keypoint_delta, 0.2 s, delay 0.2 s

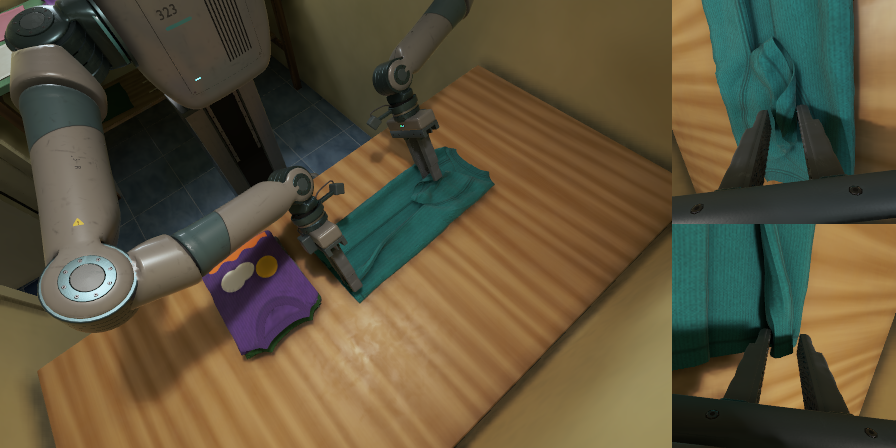R -44 705 237, 39 79 -48, 49 -62 -62, 30. L 169 706 518, 38 79 -48, -49 61 62, 30. Base. Camera 1540, -10 87 48, 99 11 0

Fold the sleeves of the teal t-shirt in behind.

R491477512481513524493513508 L491476512482514524494514509 B500500500
